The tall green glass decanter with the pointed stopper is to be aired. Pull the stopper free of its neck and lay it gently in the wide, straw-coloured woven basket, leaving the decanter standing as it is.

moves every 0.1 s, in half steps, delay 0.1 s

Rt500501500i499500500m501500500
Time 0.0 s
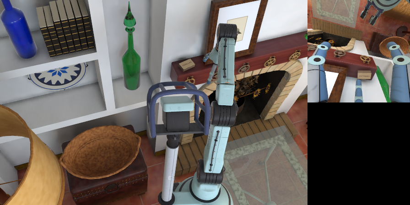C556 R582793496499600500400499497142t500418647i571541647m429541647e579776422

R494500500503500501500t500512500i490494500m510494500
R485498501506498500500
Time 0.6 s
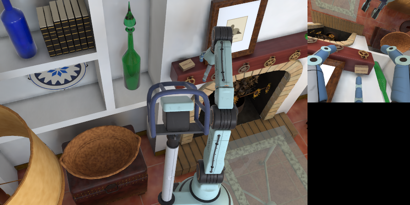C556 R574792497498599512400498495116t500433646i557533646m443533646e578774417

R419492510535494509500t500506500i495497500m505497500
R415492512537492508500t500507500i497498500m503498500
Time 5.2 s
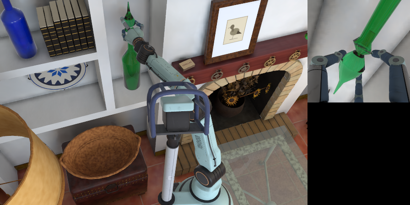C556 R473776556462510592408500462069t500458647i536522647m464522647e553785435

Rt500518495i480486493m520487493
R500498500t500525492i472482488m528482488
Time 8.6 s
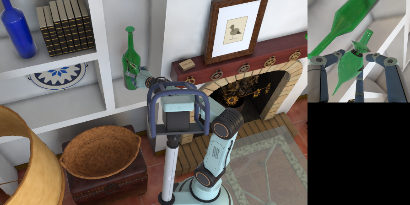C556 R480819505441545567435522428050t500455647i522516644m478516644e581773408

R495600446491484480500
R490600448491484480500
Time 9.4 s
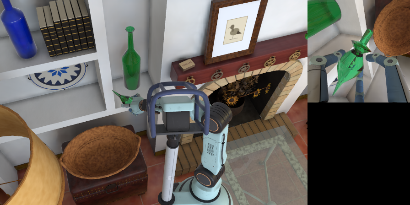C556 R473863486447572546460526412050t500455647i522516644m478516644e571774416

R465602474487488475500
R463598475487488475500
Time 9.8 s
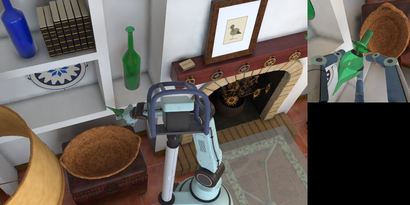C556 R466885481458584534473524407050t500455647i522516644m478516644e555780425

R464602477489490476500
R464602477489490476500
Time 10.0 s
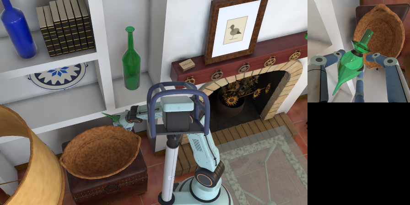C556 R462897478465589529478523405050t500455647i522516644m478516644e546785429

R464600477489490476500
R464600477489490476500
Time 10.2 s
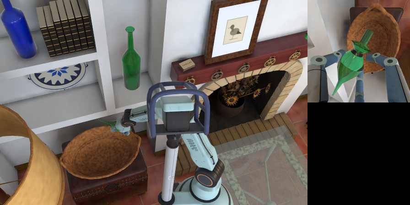C556 R458908475472593524484521403050t500455647i522516644m478516644e537791433

R462602478489490476500
R463604479489490476500
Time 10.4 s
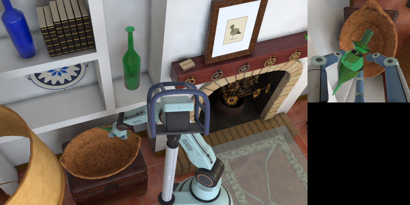C556 R454919472480596520489518402050t500455647i522516644m478516644e528798436

R465604481490490478500
R467604480490490478500
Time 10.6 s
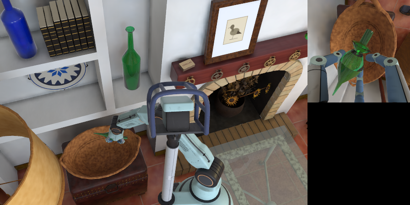C556 R450933470491599514496513401050t500455647i522516644m478516644e515813438

R467604480491490480500
R468606482491492482500
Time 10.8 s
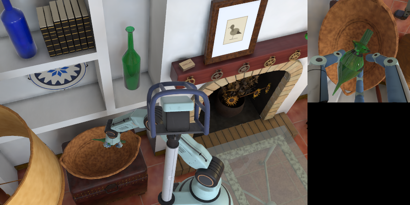C556 R447942468497599511499511401050t500455647i522516644m478516644e511818439

R471604485494492483500
R476606485494492483500
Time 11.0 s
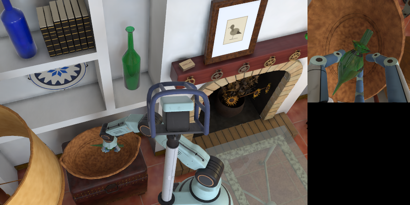C556 R443956465505600507504507400050t500455647i522516644m478516644e501837439

R478608487495494487500
R483608489495496491500
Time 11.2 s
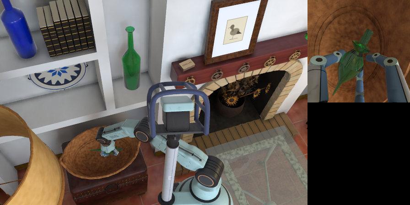C556 R442965464510599505506504400050t500455647i522516644m478516644e499844439

R490598495499498496500
R497588499
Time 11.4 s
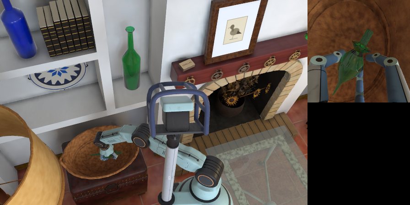C556 R440980463514599503508502400050t500455647i522516644m478516644e495863437

R498562501501500502500
R500538500
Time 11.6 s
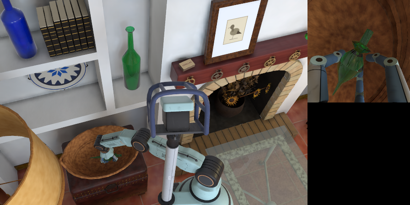C556 R440986463514599504508502400050t500455647i522516644m478516644e495868437

R501516502
hold
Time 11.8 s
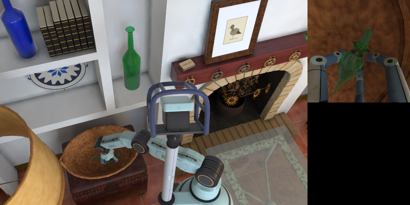C556 R440989463513599503508502400050t500455647i522516644m478516644e495872437

hold
hold
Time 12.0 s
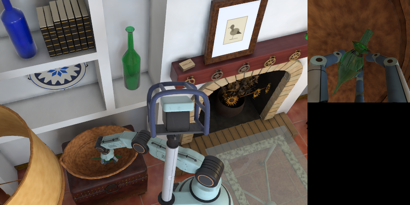C556 R440989463513599504508503400050t500455647i522516644m478516644e495873437

R500502500
R500504500
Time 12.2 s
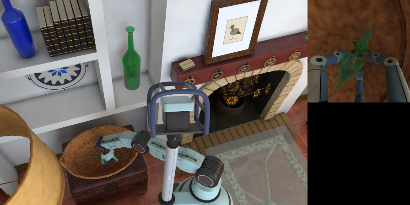C556 R440989463513599504508503400050t500455647i522516644m478516644e495873437

R500508500
R500510500
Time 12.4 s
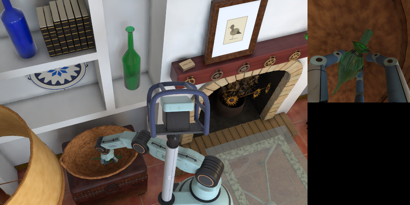C556 R440990463513599504508503400050t500455647i522516644m478516644e495874437

R500510500
R500508500
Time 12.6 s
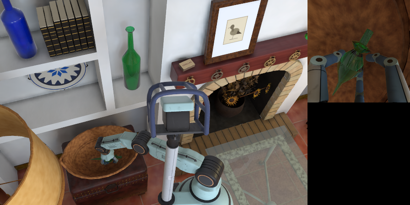C556 R440991463513599504508503400050t500455647i522516644m478516644e495874437

R500508500
R500508500
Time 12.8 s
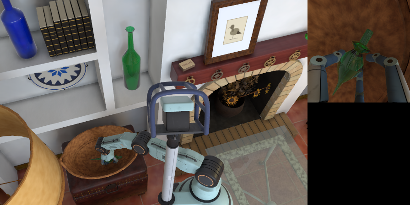C556 R440992463513599504508503400050t500455647i522516644m478516644e495876436

R500508500
R500508500
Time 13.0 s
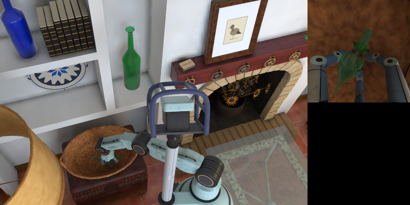C556 R440993463513599504508503400050t500455647i522516644m478516644e495877436

R500510500
R500500500
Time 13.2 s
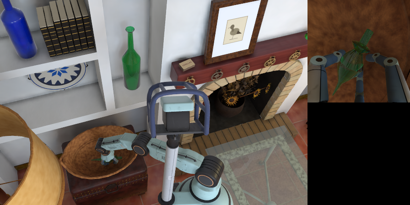C556 R440994463513599504508503400050t500455647i522516644m478516644e495878436

hold
hold
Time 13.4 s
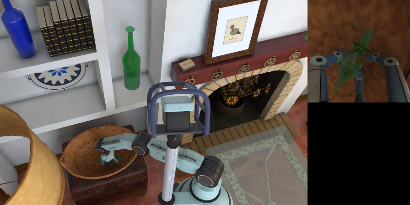C556 R440994463513599504508503400050t500455647i522516644m478516644e495878436

hold
hold
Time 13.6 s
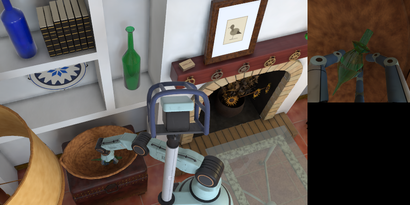C556 R440994463513599504508503400050t500455647i522516644m478516644e495877436

hold
Rt500531490i499482496m503481495
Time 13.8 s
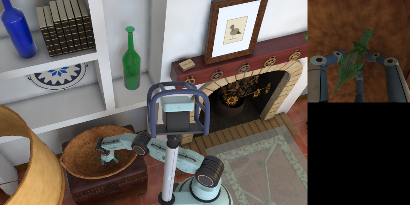C556 R440994463513599504508503400050t500455647i522516644m478516644e495877436

Rt500516497i498493499m503492498
Rt500499500i501500500m499500500
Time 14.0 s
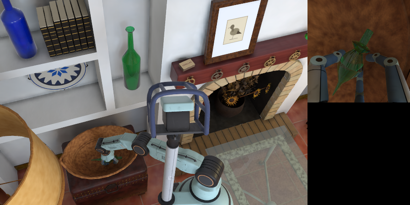C556 R440994463513599504508503400050t500455647i522516644m478517644e495877436

Rt500498500i502501500m498501500
Rt500496500i504501500m496501500
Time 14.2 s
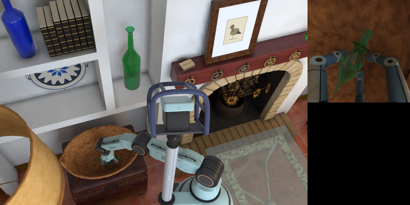C556 R440993463513599504508503400052t500453647i522517644m478518644e495877436

Rt500493500i516507501m484506501
Rt500493500i520508502m480507502
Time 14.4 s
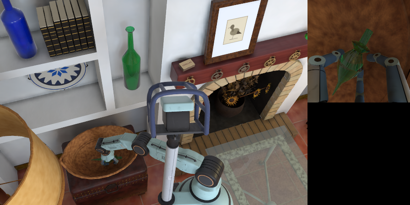C556 R440994463513599504508503400057t500451647i524517644m476518644e495878436

Rt500497500i515506502m485505502
Ri508503501
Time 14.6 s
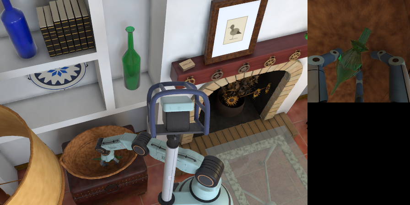C556 R440994463513599504508503400078t500446647i537523646m463523646e495878436

R500492500t500489500i513507500m487507500
R500480500
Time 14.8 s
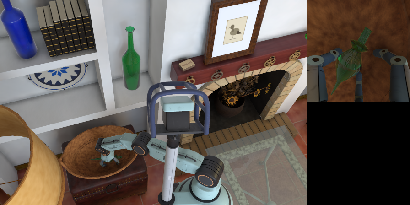C556 R440993463513599504508503400083t500446647i541524647m459524647e495878436

R500458500t500492500
R500434500t500501500i504502500m496502500
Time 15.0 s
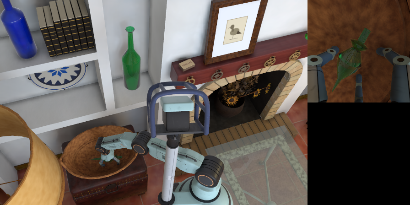C556 R440991463513599504508503400103t500437647i550529647m450529647e495875436

R505412496
R512398491
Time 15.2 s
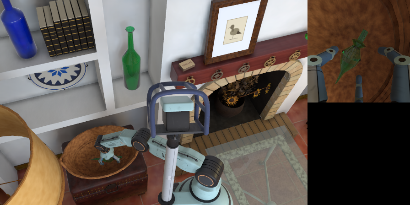C556 R440982463512599504508503400106t500438647i552530646m448530646e495868437

R519392487
R524394485
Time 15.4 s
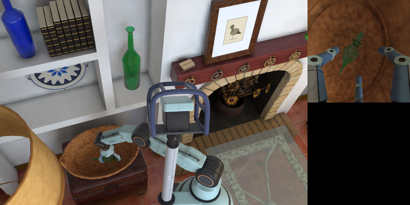C556 R442971462512599504508503400105t500439647i552531647m448530647e496856438

R524400485
R524410485
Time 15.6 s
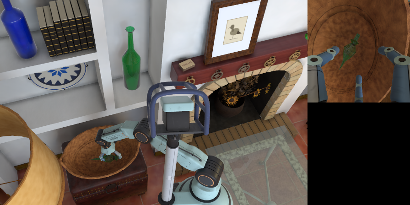C556 R444960460512599504508503400105t500439647i552531647m448530647e498843437

R519432487
R512456491
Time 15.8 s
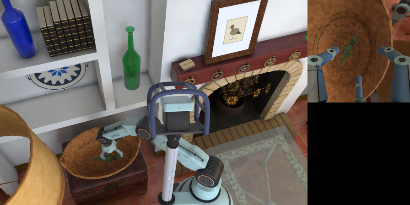C556 R447949458512599504508503400105t500439647i552531647m448530647e502830436

R507478495
hold
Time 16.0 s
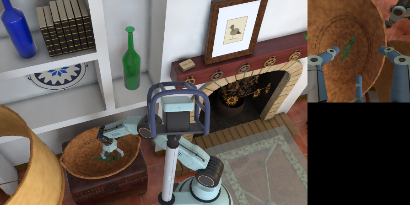C556 R448947458512599504508503400105t500439647i552531647m448530647e503829436

R500498500
hold
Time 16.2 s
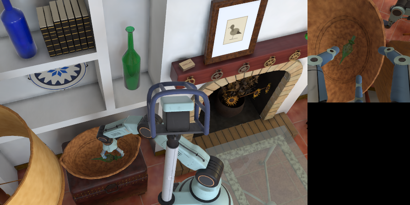C556 R448946458513599504508503400105t500439647i552531647m448530647e503828436

hold
hold
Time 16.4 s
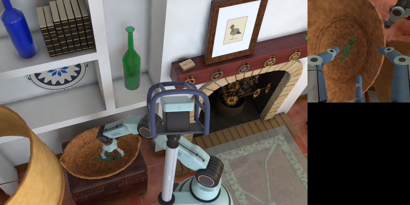C556 R448946458513599504508503400105t500439647i552531647m448530647e503828436

hold
hold
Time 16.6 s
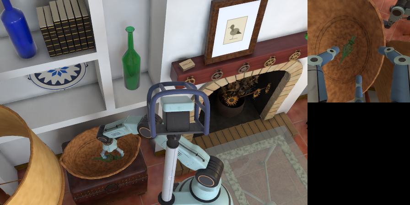C556 R448946458513599504508503400105t500439647i552531647m448530647e503828436

hold
hold
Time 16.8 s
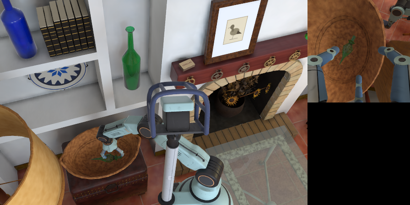C556 R448946458513599504508503400105t500439647i552531647m448530647e503828436

hold
hold
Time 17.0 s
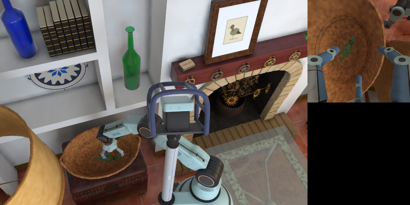C556 R448946458513599504508503400105t500439647i552531647m448530647e503828436

hold
hold
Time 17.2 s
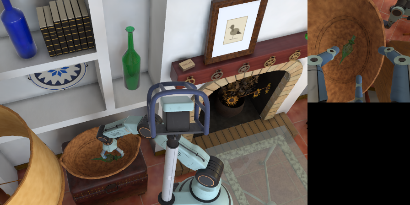C556 R448946458513599504508503400105t500439647i552531647m448530647e503828436

hold
hold
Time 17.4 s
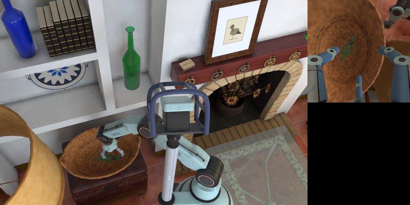C556 R448946458513599504508503400105t500439647i552531647m448530647e503828436

hold
hold
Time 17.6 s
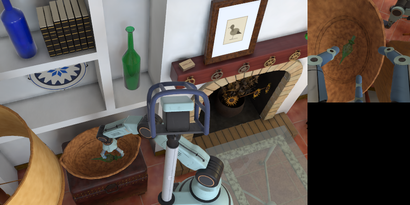C556 R448946458513599504508503400105t500439647i552531647m448530647e503828436

done
